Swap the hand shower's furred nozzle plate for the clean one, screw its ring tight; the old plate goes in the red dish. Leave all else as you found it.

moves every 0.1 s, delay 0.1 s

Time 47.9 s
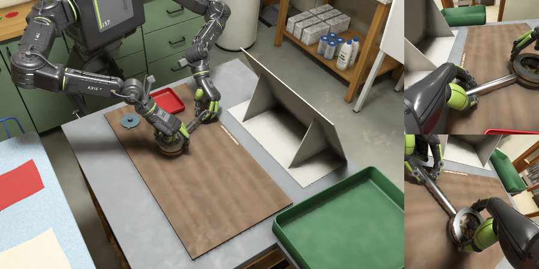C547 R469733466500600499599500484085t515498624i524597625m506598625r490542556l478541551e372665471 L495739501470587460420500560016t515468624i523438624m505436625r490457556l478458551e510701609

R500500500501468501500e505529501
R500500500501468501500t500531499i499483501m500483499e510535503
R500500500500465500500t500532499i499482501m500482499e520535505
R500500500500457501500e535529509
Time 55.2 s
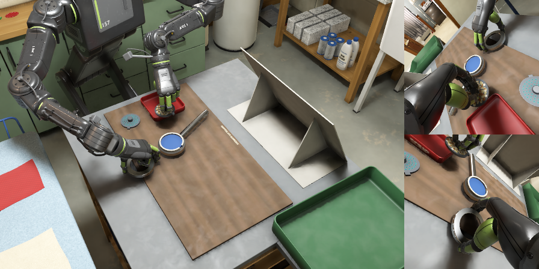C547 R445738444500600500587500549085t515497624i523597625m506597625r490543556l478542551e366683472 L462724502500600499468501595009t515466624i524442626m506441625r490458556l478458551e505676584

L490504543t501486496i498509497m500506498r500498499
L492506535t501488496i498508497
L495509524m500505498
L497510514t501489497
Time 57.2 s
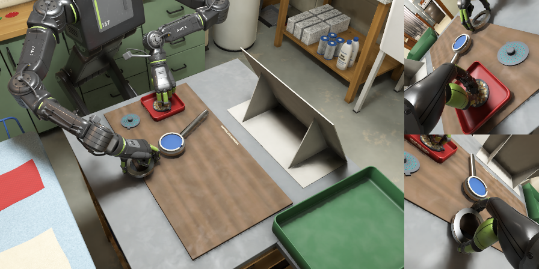C547 R445738444500600500587500549085t515497624i523597625m506597625r490543556l478542551e366683472 L458738518501600500468500595010t514467624i524442625m506442625r490457556l478458551e509685592

Lt500498500i499501500m500501500
L500500501500501500500t500502500i499498500m500498500
Lt500504500i500496500m500496500
L500496502500501500500t500507500i500492500m500493500r500501501l500500501
L499486502500502500500t501511500i500488500m500489500r500502504l500501504
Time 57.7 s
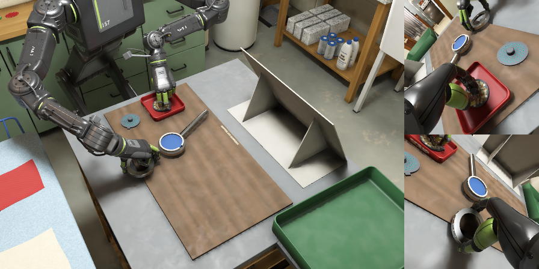C547 R445738444500600500587500549085t515497624i523597625m506597625r490543556l478542551e366683472 L458738518501600500469500595018t514470625i524438626m506438625r490457556l478458551e509684592

L495475498500505500500t501508500i500491500m500492500l501503504
L483468489500512500500t501503500i500496500r500502506l500501504
L470470481500517500500r500500504
L461481475500519500500t500499500r500500504l500500502e482486471
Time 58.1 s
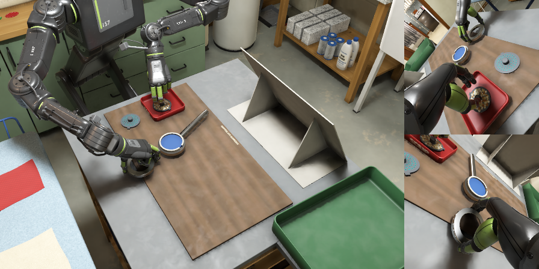C547 R445738444500600500587500549085t515497624i523597625m506597625r490543556l478542551e366683472 L451726513501600500485500599033t515477625i524430626m506430625r490459562l478460555e507678586

L458492472500519500500r500500503e477493469
L460499473500518500500r500500502l501500502e475500471
L465503478499515501500r500500502e477503476
L476507486499511501500r500500502l500500502
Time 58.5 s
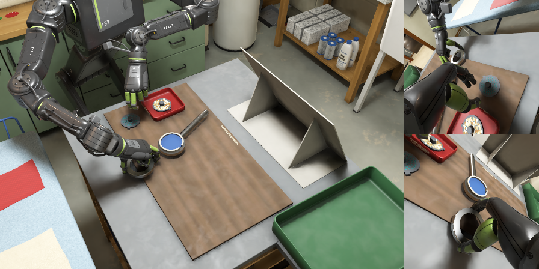C547 R445738444500600500587500549085t515497624i523597625m506597625r490543556l478542551e366683472 L433725501501600500512499599032t515477625i524430626m506430625r490459565l479460557e497676574

L486508492499507500500
L494504497499504500500
Ll501500501
hold
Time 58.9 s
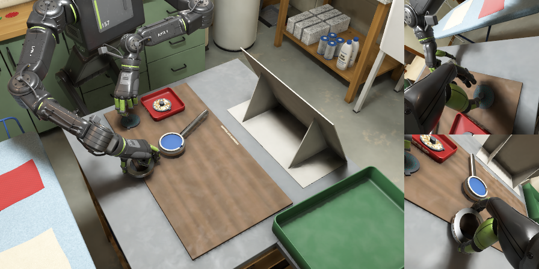C547 R445738444500600500587500549085t515497624i523597625m506597625r490543556l478542551e366683472 L430727498501600500520500598032t515477625i524430626m506430625r490459566l478461559e494677571

hold
Rt500520501i500489502m500490500 L502509501
L504519501500499501500
L504523501
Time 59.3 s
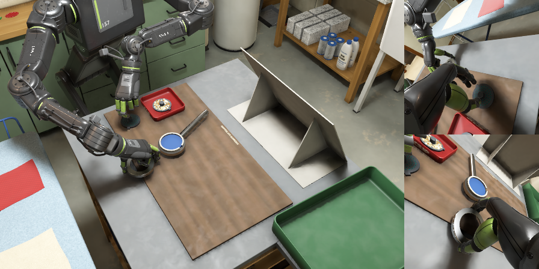C547 R445738444500600500587500549085t515497624i524597626m506598625r490543556l478542551e366683472 L431732498500600500519500598032t515477625i524430626m506430625r490459566l479460559e494680572

Rt500522501i499488501m500489500 L502521501
Rt501524501i498487501m500488500 L500516501500500500500
Rt501525501m500487500 L499510502
hold
